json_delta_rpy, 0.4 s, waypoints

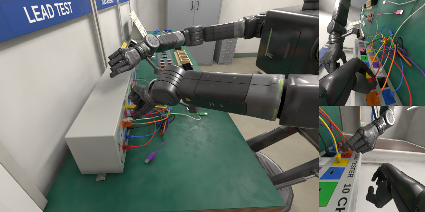R 728 84 194, 84 33 -42, -17 91 37, 6, tips 17 32 106, 18 62 108, 6 43 74, -10 40 66, -21 39 59. L 638 175 97, 59 -5 -81, 0 100 -6, 2, tips 15 -35 124, 16 -59 125, 7 -45 62, -10 -43 56, -22 -41 51. Base. Camera 572 623 431, -2 -83 -56, -100 4 -2

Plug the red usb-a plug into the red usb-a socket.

{"right": {"position": {"x": 0.0, "y": -0.1, "z": -0.1}, "grip": 0.06, "thumb": {"thumb_x": 0.1, "thumb_y": -0.6, "thumb_z": 0.1}, "index": {"index_x": 0.1, "index_y": 0.2, "index_z": -0.3}, "middle": {"middle_x": -0.3, "middle_y": 0.0, "middle_z": -0.4}, "ring": {"ring_x": 0.0, "ring_y": 0.0, "ring_z": 0.1}, "little": {"little_x": 0.5, "little_y": 0.1, "little_z": -0.4}}, "left": {"position": {"x": 4.5, "y": 0.5, "z": 0.0}, "rotation": {"roll": 1.2, "pitch": 0.2, "yaw": -0.4}, "grip": 0.00, "thumb": {"thumb_x": 2.4, "thumb_y": -27.9, "thumb_z": -11.9}, "index": {"index_x": 4.8, "index_y": 26.2, "index_z": -12.7}, "middle": {"middle_x": 0.0, "middle_y": -0.1, "middle_z": 0.0}, "ring": {"ring_x": -0.1, "ring_y": -0.3, "ring_z": -0.3}, "little": {"little_x": 0.7, "little_y": 0.2, "little_z": 0.1}}}
